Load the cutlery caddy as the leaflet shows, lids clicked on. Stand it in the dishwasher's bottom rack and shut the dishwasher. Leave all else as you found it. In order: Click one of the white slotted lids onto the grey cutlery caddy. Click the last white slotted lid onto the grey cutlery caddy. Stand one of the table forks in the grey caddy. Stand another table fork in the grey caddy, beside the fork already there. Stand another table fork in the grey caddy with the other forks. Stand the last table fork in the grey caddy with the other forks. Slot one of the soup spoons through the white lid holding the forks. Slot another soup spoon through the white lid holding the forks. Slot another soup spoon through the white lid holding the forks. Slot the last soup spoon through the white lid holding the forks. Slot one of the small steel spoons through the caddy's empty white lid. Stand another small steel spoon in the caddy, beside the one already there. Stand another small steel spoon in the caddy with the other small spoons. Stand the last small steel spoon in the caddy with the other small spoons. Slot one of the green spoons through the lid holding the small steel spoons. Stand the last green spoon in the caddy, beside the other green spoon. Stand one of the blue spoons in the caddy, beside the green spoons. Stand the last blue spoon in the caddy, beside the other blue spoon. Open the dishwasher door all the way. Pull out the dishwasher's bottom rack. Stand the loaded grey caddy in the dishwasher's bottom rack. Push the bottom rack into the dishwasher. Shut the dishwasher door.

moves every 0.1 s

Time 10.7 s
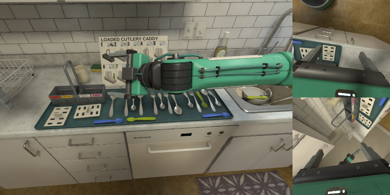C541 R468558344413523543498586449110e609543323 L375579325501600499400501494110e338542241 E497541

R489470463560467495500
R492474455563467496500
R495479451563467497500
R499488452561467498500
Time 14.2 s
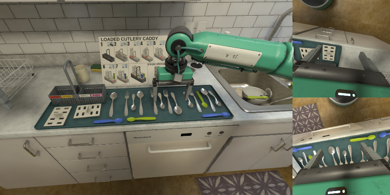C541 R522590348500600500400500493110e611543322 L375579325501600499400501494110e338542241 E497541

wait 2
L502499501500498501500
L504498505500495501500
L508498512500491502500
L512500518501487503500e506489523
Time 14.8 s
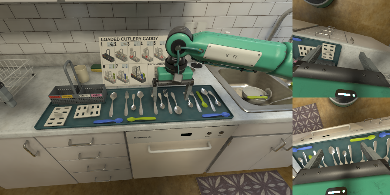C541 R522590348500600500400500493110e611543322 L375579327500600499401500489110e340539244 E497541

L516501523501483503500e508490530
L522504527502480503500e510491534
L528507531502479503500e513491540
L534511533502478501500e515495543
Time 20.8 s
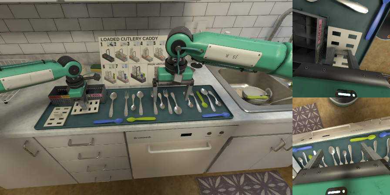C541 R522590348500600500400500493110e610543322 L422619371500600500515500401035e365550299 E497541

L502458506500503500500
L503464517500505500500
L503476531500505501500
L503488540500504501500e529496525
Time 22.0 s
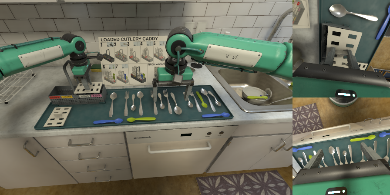C541 R522590348500600500400500493110e610543322 L423607391500600500507500400035e378546309 E497541

L499506511
L500508514501500500500
L500509511
L500510506
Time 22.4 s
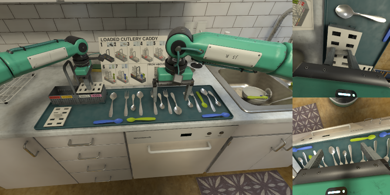C541 R522590348500600500400500493110e610543322 L423611396500600500507500400035e381548312 E497541

L500509502
L500509500
L500509499
L500509499
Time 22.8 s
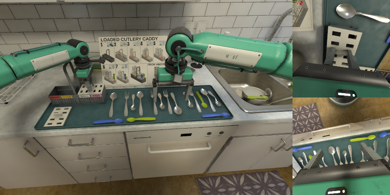C541 R522590348500600500400500493110e610543322 L423614397500600500507500400035e382550313 E497541

L500511499
L500513499
Le502502501
hold
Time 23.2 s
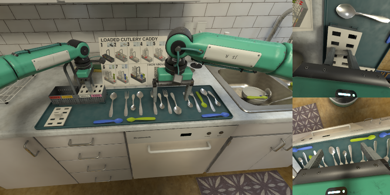C541 R522590349500600500400500493110e610543323 L423614398500600500507500400035e382550314 E497541

L500510498
L499508498
L499504498
L499500498
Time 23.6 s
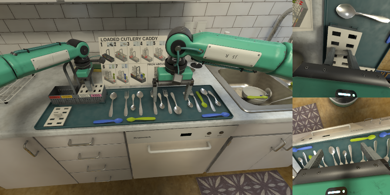C541 R522590348500600500400500493110e610543322 L423614397500600500507500400035e382549313 E497541

L499497498
L499495498
hold
hold
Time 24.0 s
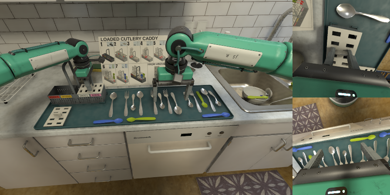C541 R522590348500600500400500493110e611543322 L423613397500600501507500400035e382549312 E497541

hold
hold
L501499499
L501501499
L501502499
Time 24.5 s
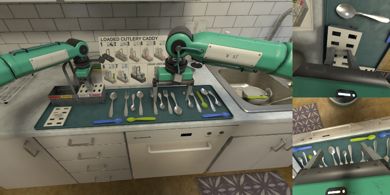C541 R522590348500600500400500493110e610543322 L423613397500600501507500400035e382549312 E497541

L501502499500500501519
hold
L500502498
hold
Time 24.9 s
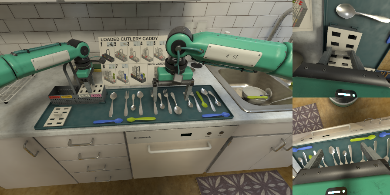C541 R522590348500600500400500493110e610543322 L423614397500600500507500400054e382549313 E497541

R498500500500500500481 L500499499
R489503505 L500494499
R478507513500500500460 L500486499
R464513522500500500461 L499479499
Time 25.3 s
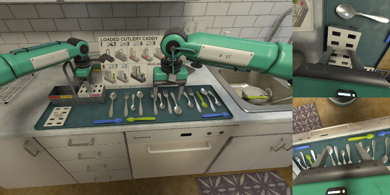C541 R517591351500600499400500493069e605544325 L423611397499600500507500400054e382548313 E497541

R453518529501500500460 L500477496
R448523532501499500473 L501482480500503500500
R449526531 L502489463500508500500e477491482
R451529529 L501492452500513500500
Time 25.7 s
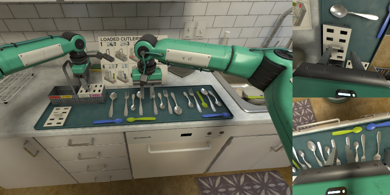C541 R496601364501600499400500493025e584548333 L423605389499600501502501400054e376544308 E497541

R453533528 L499492449500516499500
R456534527 L493495457499521500500
R460533525 L485497469499526500500
R471525518 L479499481499531500500e483503483
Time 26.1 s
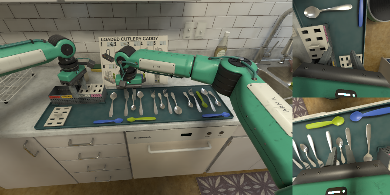C541 R477615376501600499400501492025e561556337 L420602372500600501472501404054e364544297 E497541

R482516511 L474500488499534500500e486503485
R493506505 L472502491499535501500e487506486
L470506491500535501500e486510485
L469512490500535500500e486510484
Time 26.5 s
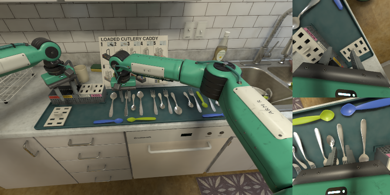C541 R472620379500600500400500492025e555559336 L408604368500600500429500430054e357546289 E497541

L468518489500536500500e486511483
L467523488500536501500e486513482
L468525488500534501500e487513482
L475521490500527500500e491511487
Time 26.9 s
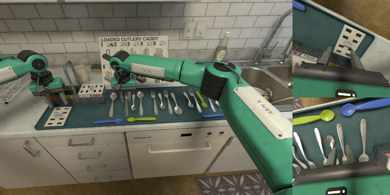C541 R472620379500600500400500492025e555559336 L394614363500600500403500475054e351552280 E497541

L482514493500519500500e495506492
L492506496500510501500e498504497
Le501502502
hold
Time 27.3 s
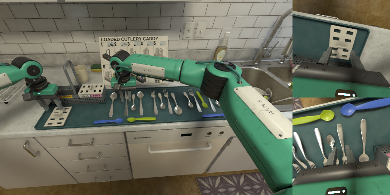C541 R473620379500600500400500492025e556559336 L389618362500600500400500493054e349553277 E497541

L501499499
R500499499500500500495
R500503499
R500507499
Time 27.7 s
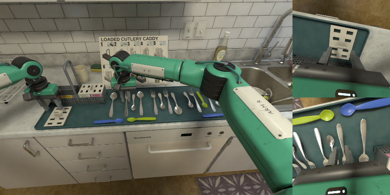C541 R472621379500600500400500492020e555559336 L389618362500600500400500493054e349553278 E497541

R500513499
R499518499 L501499499
R500519499 L501502499
R500517499 L501506499
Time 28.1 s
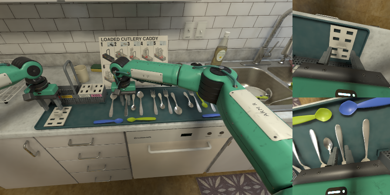C541 R472628379500600500400500493020e554563336 L389619362500600500400500493054e349553278 E497541

R501513499 L501512499
R501508499501500501495 L501516499500499500500
R501503499 L501517499
R501501498500500500496 L501516499
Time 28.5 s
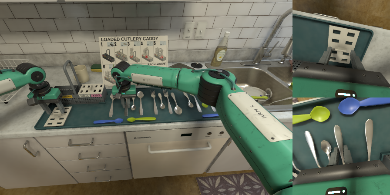C541 R472632379500600501400500493015e554566336 L389625362500600500400500492054e349556278 E497541

L501512498
L501507499
R501499499 L501503499
hold
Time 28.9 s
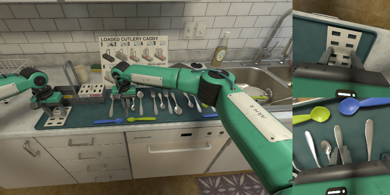C541 R472632379500600500400500493013e554566336 L389629362500600500400500492054e349557278 E497541

hold
R501499499500500500494 L501498499500500500460
R501499499500500500494 L501498499500500500460
R501499499500500500494 L501499499500500500460
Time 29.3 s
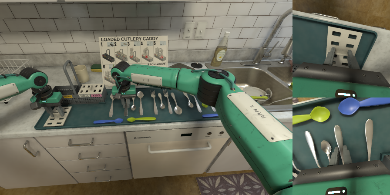C541 R472632379500600500400500493012e554566336 L389629362500600500400500492035e349557279 E497541

hold
hold
hold
L501491499
L501481499
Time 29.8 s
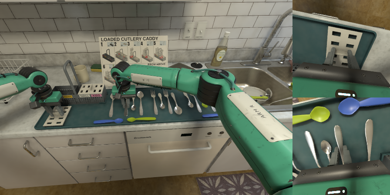C541 R472632379500600500400500493012e554566336 L389627362500600500400500492035e349557278 E497541

L501468499e500489499
L501461499500501500500e501485500
L501462499500505500500
L501470499500511500500
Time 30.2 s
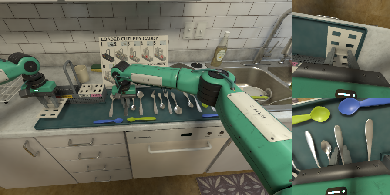C541 R472632379500600500400500492012e554565336 L389612362501600500400501497035e349552277 E497541

L501481501500520501500
L501490502500528501500
L500496501500531500500
L500496501500532500500e502498503
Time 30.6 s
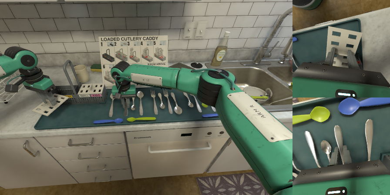C541 R472632379500600500400500493012e554565336 L388609362501600500407501537035e349551278 E497541

L501496501500532501500e502498503
L502496501501532501500e503498505
L501497501500532500500
L500496501500532500500
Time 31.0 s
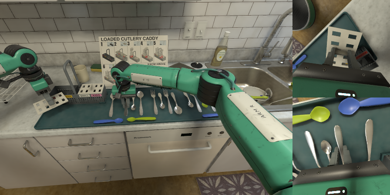C541 R472632379500600500400500493012e554565336 L388608364500600500435500576035e350550278 E497541

L501497501500533500500
L501497502500532501500
L500496505500529501500
L500496509500526500500e506499510
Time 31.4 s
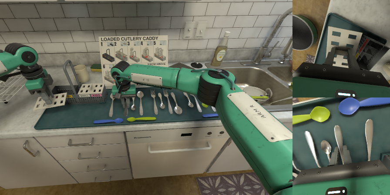C541 R472632379500600500400500493012e554565336 L388607365500600499475501597035e350551280 E497541

L499497518500521500500e510496515
L498498527501514500500
L498498536501507501500
L498498540500503501500
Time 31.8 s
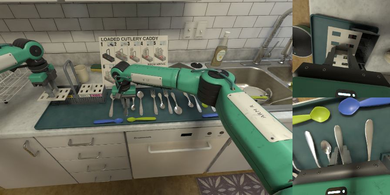C541 R472632379500600500400500493012e554565336 L387606379500600500493500600035e356550288 E497541

L499499534
L499499524
L500498512
L500498503
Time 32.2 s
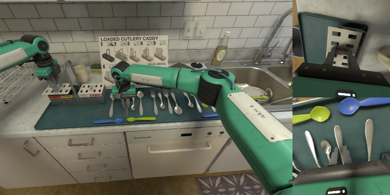C541 R472632379500600500400500493012e554565336 L386607387500600499493501600035e363550297 E497541

hold
hold
L501500502
L501503507
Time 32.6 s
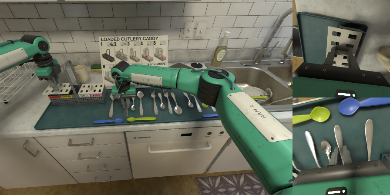C541 R472632379500600500400500493012e554565336 L386607389500600499493501600035e364551297 E497541

L501506511500499499500
L501507513
L501508510e512502511
L501509506
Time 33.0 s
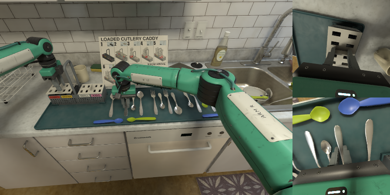C541 R472632379500600500400500493012e554565336 L386611393501600499492501600035e368552301 E497541

L501509502
L501509499
L501509498
L501510499
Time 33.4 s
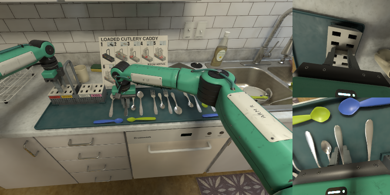C541 R471632379500600500400500493012e554565336 L385614394501600500492500600035e368553303 E497541

L501512499
L501513499
hold
hold
L502511499
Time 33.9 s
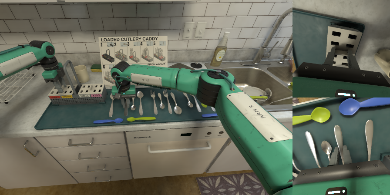C541 R471632380500600500400500493012e553566337 L385614395501600500492500600035e368554304 E497541

L502509499
L502505499
L502500499
L502498499
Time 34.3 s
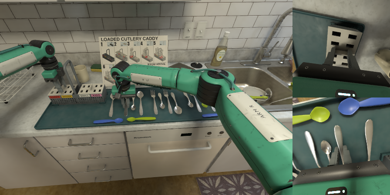C541 R471632380500600500400500493012e553565336 L385614394501600499492501600035e369553303 E497541

L502496499
hold
L502496498
L502496498
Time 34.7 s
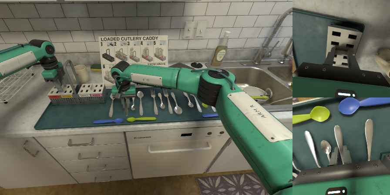C541 R472632379500600500400500492012e554565336 L386613394500600499492501600035e368553302 E497541

hold
hold
L501499498
L501501498
L501502498
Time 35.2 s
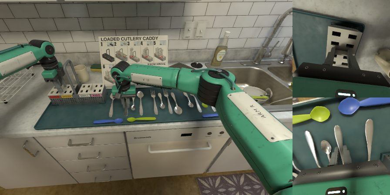C541 R472632379500600500400500493012e554565336 L386614394501600500492500600035e368553302 E497541

L501502499500500500519
hold
hold
hold
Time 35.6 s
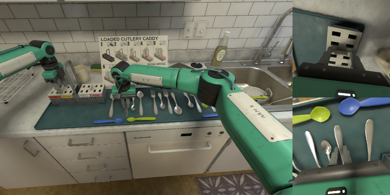C541 R471632379500600500400500493012e554565336 L386614394501600499492501600054e368554302 E497541

hold
L501495498
L501487498
L501478499
R502498499 L501476497500500500497
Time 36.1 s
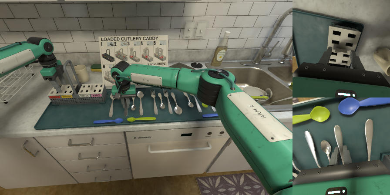C541 R472632379500600500400500493012e554565336 L386609394501600500492501600054e368552302 E497541

R502492499 L502481485e493489491
R501484499500501501500 L503487470501500500495
R500475497500506501500 L503489456501502501500
R499468497500512500500 L503488449501505503500
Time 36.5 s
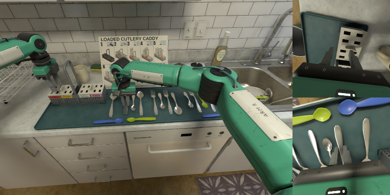C541 R471626379499600500400499496012e555562336 L386604383500600501493500600046e360549292 E497541

R499465497500522500500 L502491458504512508500
R499466498499531501500 L500496474506519513496
R498468498498535501500 L500500487507525517500e493495488
R498468498498537501500 L501500495508529519500
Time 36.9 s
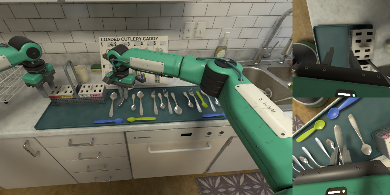C541 R471612379499600499407499536012e554555336 L386602371484598511520492598042e352547282 E497541

R497469496499537501500 L502498498508530520500
R496470496500536501500e496482498 L504496499508530520500
R496474496500536501500 L509495500507531520500
R497477497499537501500 L512493501507531520496
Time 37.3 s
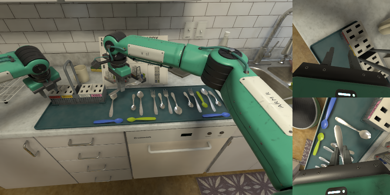C541 R469600378497600499439499579012e554548336 L388601371466588533563495578042e350546278 E497541

R497481498499537502500 L515492502507530520500
R497484498500537502500 L518492503507529520500e500497499
R498487497500537501500 L522492503507529521500e501495500
R498490497500537501500 L526491503507529522497
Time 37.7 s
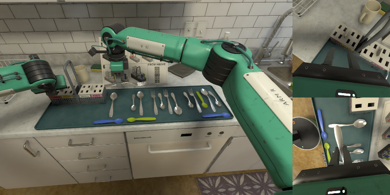C541 R467593377494600500490499600012e553544335 L395598373462572558589513543038e350545277 E497541

R497494497500537502500 L529491502507529522500
R497494498501536502500 L532490502507529522500
R498495498501535502500 L535492500508528522500
R498495498500532502500 L537492499508527522497
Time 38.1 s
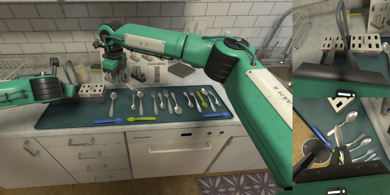C541 R465591377493600504543499590012e553541335 L408594374470554579591541506035e350544278 E497541

R499496498500525501500 L540493497509527523500
R500497498500516500500 L542493496510527523500
R500498499500507500500 L544494494511526523500e507497511
R501499499 L545494491512526524497
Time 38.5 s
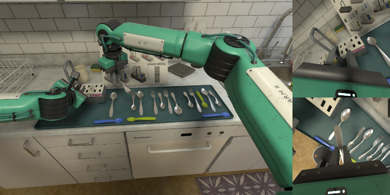C541 R464590377494600506565500576012e553540334 L425592373490535593569570482032e352544281 E497541

L546494488514525524500
L547495485515524523500
L547494482516524522500
L547494479517523522497
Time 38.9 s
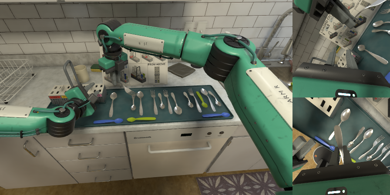C541 R464590377494600506564500576012e553540334 L445590367516515598532593481029e355544286 E497541

L545495479517521521500e512499515
L543497483516519519496e514497517
R501499499500501500500 L534497497512513513500e515497518
R501499499 L525498510507507507500
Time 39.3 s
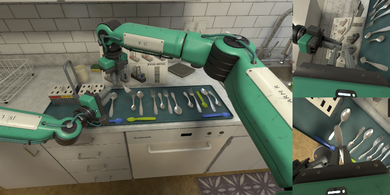C541 R464590377494600506565500576012e552540334 L462589362539501592502600497022e361543293 E497541

L516498515
L510499513500502501500
L505499507
L502498501500500500500
